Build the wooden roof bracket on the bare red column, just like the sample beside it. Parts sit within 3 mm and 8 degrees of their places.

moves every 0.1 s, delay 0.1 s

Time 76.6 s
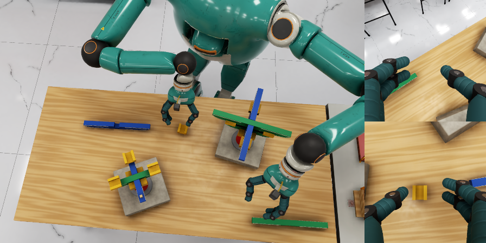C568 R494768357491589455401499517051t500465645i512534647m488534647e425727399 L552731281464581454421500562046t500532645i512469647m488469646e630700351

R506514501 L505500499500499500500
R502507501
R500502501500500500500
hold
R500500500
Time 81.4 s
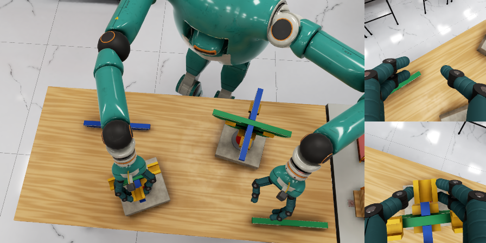C568 R466737289513589457405499469030t500477645i512523646m488524647e446701386 L554731280464581454421500561046t500532645i512468647m488469647e632697354

Rt500507498
hold
hold
R501503499501499499500
R503506499501499498500
R503506499
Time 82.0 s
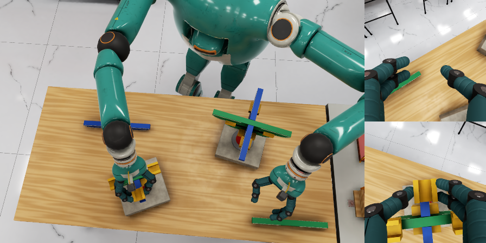C568 R466738289513589457405499469030t500476645i512523646m488524647e446701386 L554731280464581454421500561046t500532645i512468647m488469647e632697354

R501505500
R500506500500499500500
R500507500
R500506500
R500503500
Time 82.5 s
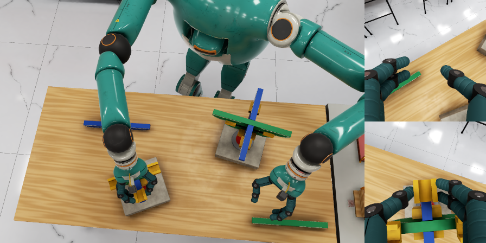C568 R467742289515589458405500468030t500476645i512523646m488524647e446703386 L554731280464581454421500561046t500532645i512468647m488469646e632697354

hold
hold
Rt500503499i500497499m500497499
Rt500499500i500499500m500499500
Rt500499500i500502500m500502500
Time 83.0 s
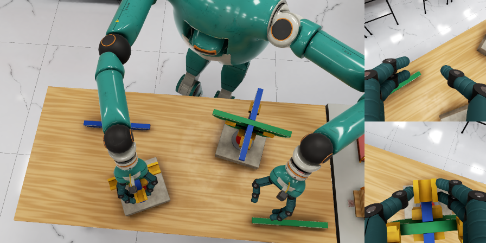C568 R467743289515589458405500468031t500476645i512523646m488524647e446704386 L554731280464581454421500561046t500532645i512468647m488469647e632697354

Rt500498500i500503500m500503500
Rt500497500i500504500m500504500
Rt500493500i500506500m500506500
hold
Ri500504500
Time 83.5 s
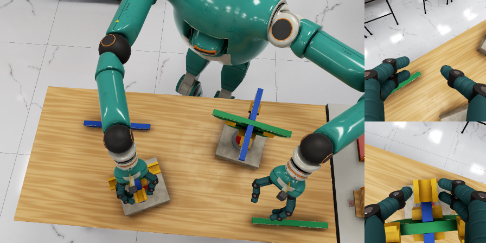C568 R467743289515589458405500468042t500470645i512529647m488529647e446704386 L554731280464581454421500561046t500532645i512468647m488469647e632697354

hold
hold
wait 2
R500487501
R499474503500499500500
R495470513500494500500
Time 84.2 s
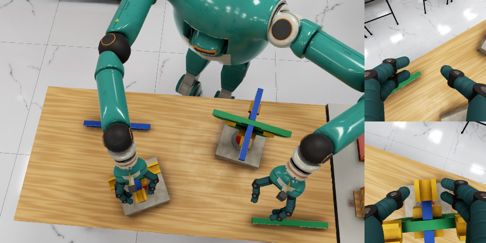C568 R467739289515589458405500467047t500468645i512531647m488531647e446703386 L554731280464581454421500561046t500532645i512468647m488469647e632697354

R491475523500489500500t500504500i500496500m500495500
R487486530500485500500t500505500i500495500
R486497534500483500500t500502500i500499500m500499500
R487502536501482500500t500504499i500497499m500497499
R487503536501482500500t500502500i500498500m500498500
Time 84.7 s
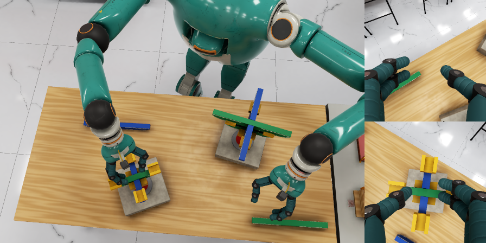C568 R461730304524589462416499445040t500471645i512528646m488528647e430701393 L554731280464581454421500561046t500532645i512468647m488469647e632697354

R487503535500482500500t500504499i500497499m500496499
R487503535500482500500t500507498i500495499m500494499e474514521
R487504535500482500500t500499500i500500501m500501500
R486507535500482500500t500497501i500501501m500502501
R486513535500482499500 L500500500
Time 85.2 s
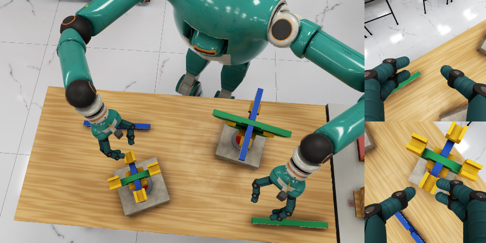C568 R454732324535589471439498420032t500476644i512525646m488524646e414708405 L554731280464581454421499561046t500532645i512468647m488469647e632698354

R487522535500482499500
R487531533500483500500
R488537532500484500500
R489539531500484500500
R489540530500484500500
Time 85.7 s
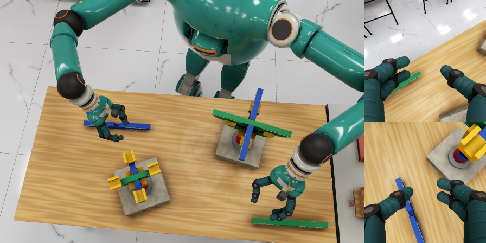C568 R447747343543589483468497405036t500473645i512526647m488526647e403718419 L554731280464581454421499561046t500532645i512468647m488469647e632697354

R488540530500485500500
R489539529500486500500
R491536523500488500500
R494531516500492500500
R497523509501495500500
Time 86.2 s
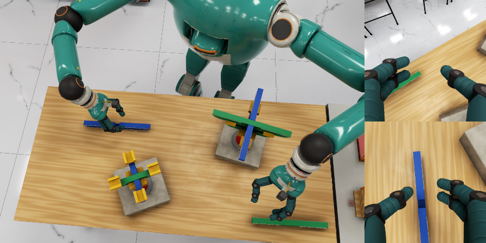C568 R441768357546589494493496400036t500473645i512526647m488526647e398728432 L554731280464581454421500561046t500532645i512468647m488469647e632697354

R498515504
R499507501
R500502500
hold
hold
R499509500
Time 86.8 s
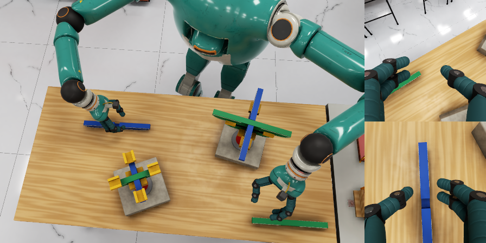C568 R441774359546589496496497400036t500473645i512526647m488526647e397731434 L554731280464581454421500561046t500532645i512468647m488469647e632697354

R499518500499500500500t500503500i500497500m500497500
R499522500t500505499i500496499m500496499
R499520500t500502500i500497500m500496500
R499516500t500503500i500498500m500497500
R500513501t500509497i500493498m500492498
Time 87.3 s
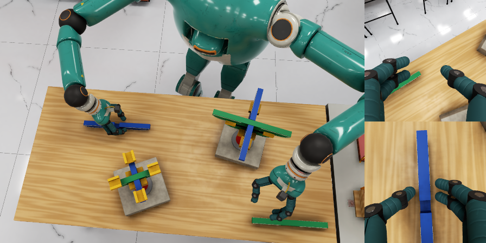C568 R440783359546588495496496400029t500476645i512523646m488522647e398735435 L554731280464581454421500561046t500532645i512468647m488469647e632698354

Rt500501500i500499500m500498500
R500502500t500508498i500493498m500493498
Rt500496502i500502501m500502501
Rt500503500i500498500m500497500
Rt500509497i500493498m500492498
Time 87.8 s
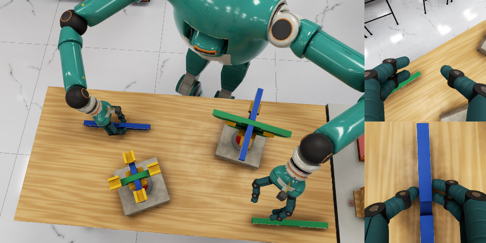C568 R440785359546588495496496400019t500481644i512518645m488517646e399737435 L554731280464581454421500561046t500532645i512468647m488469647e632697354

Rt500519492i500486495m500485494
Ri500487495m500486494
Rt500516493i500487496m500486495
hold
hold
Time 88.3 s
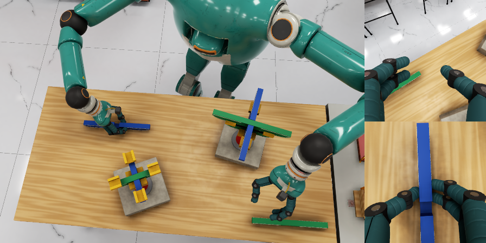C568 R440785359546588495496496400013t500485643i512515645m488514645e399737435 L554731280464581454421500561046t500532645i512468647m488469647e632697354

R500492499
R501482498
R502471495500502500500
R503463492500505500500
R505457485500509501500
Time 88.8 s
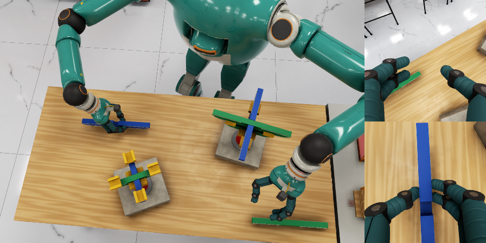C568 R441776358546588494494496400012t500485643i512515645m488514646e398734434 L554731280464581454421500561046t500532645i512468647m488469647e632697354

R508456479500511501500
R510455476500513500500
R510455475500514500500
R509455476500513500500
R509455476499513500500
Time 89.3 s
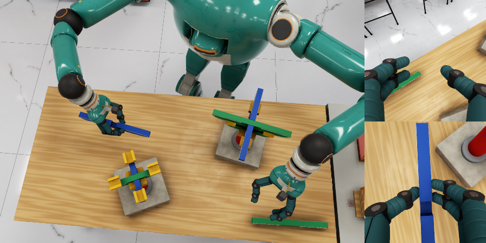C568 R445752346543589484471496404012t500485643i512515645m488514646e400723425 L554731280464581454421500561046t500532645i512468647m488469647e632698354

R510456475499514500500
R511459474500515500500
R512468472500516501500
R512479469500517501500
R512489468499518501500
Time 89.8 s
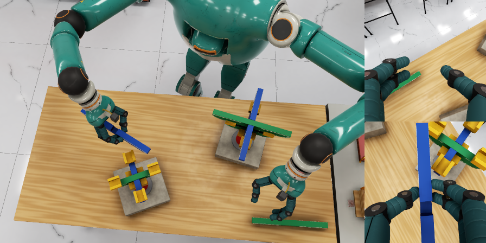C568 R451731331536589472446496416012t500485643i512515645m488514646e407710413 L554731280464581454421500561046t500532645i512468647m488469647e632697354

R512495468499518501500
R512498469500518501500
R512498468500518501500
R513498468499518501500
R513498468499517501500
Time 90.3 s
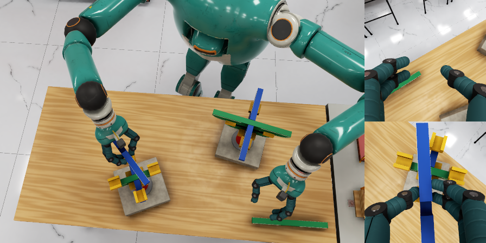C568 R458729313523590462421495440012t500485643i512515645m488514646e419704401 L554731280464581454421500561046t500532645i512468647m488469647e632698354

R512501470499517500500
R511504472499516500500
R508510480500511501500
R505514488500506501500
R501512495
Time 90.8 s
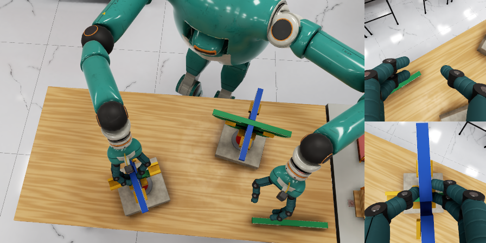C568 R464732299512590458407494463012t500485643i512515645m488514646e434701392 L554731280464581454421500561046t500532645i512468647m488469647e632697354

R500506499499501500500
R500502500
hold
hold
R500503501499501500500
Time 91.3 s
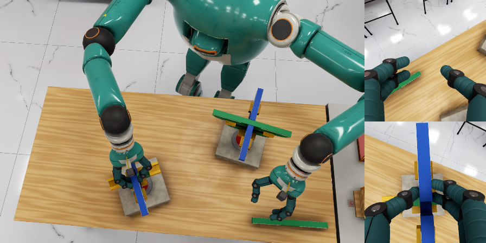C568 R464734298511590457407494464012t500485643i512515645m488514646e434703391 L554731280464581454421500561046t500532645i512468647m488469647e632697354

R501505501i500487495m500486494
R500506501499501500500
R500505500
R500505500
R500504500
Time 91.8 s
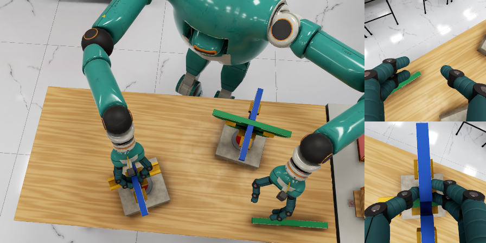C568 R464737298510589455406493466012t500485643i512515645m488514646e433705392 L554731280464581454421500561046t500532645i512468647m488469647e632697354

R500503500
hold
hold
hold
R500502500
R500504500
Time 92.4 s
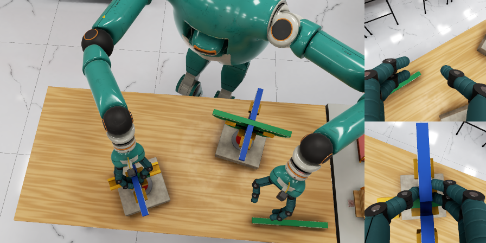C568 R464738298510589455406493466012t500485643i512515645m488514646e432705392 L554731280464581454421500561046t500532645i512468647m488469647e632697354

R500504500
hold
hold
Rt500512496i500490496m500489496
Rt500504499i500496499m500496499
Rt500499500i500501500m500501500
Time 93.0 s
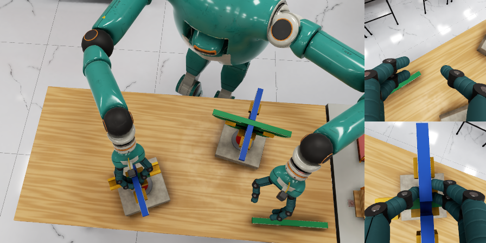C568 R464739298510589455406493466013t500485644i512515645m488514646e432706392 L554731280464581454421500561046t500532645i512468647m488469647e632697354

Rt500498500i500502500m500502500
Rt500497500i500503500m500503500
Rt500496500i500504500m500504500
hold
Rt500497500i500503500m500505500
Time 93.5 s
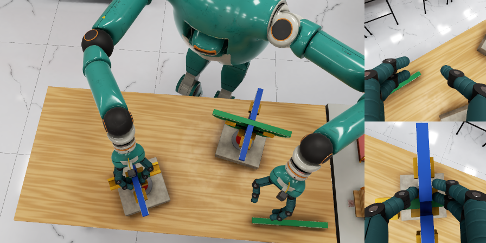C568 R464739298510589455406493466021t500480644i512519646m488518646e432706392 L554731280464581454421500561046t500532645i512468647m488469646e632698354

Rt500497501i500503501
Rt500497501i500503501
hold
Rm500501500
hold
Rt500499500
hold
R500498500 L501501500t500497501i500505500m500504500
R500486501 L504506499500504499500t500496501m500505500
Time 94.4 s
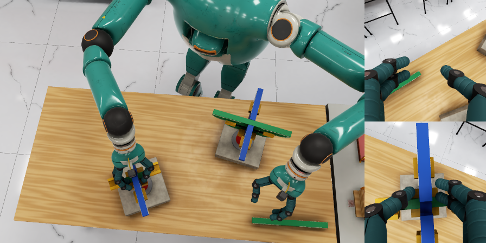C568 R464739298510589455406493466030t500476645i512523647m488523646e432706392 L554731280464581454421500561046t500532645i512468647m488469647e632697354

R498474503500501500500 L508512498501509498500t500496500i500505500
R489469512499504499500 L512517497502513498500t500497499i500503499
R479473523499508499500 L513521496502516497500t500499500i500501500m500500501
R470485532498511498500 L513522496502517496500t500499500m500501500
R466497537498512498500 L514522496502517496500
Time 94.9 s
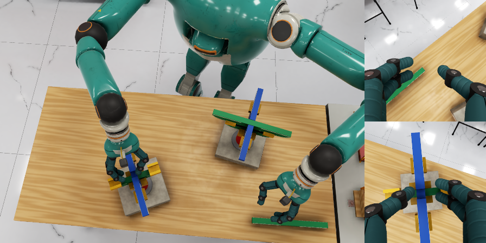C568 R459727303508588454404493472030t500475645i512523647m488523646e427700395 L559738279459583462433501574037t500528645i512474646m488473647e633698355

R464504539498512498500 L514523496502518496500m500501500
R465504539498513498500 L514523496501518496500
R465505540498513498500 L514523496501517496500
R465505540498513498500 L514522496501517495500
R464504539497513498500 L514523496500517495500
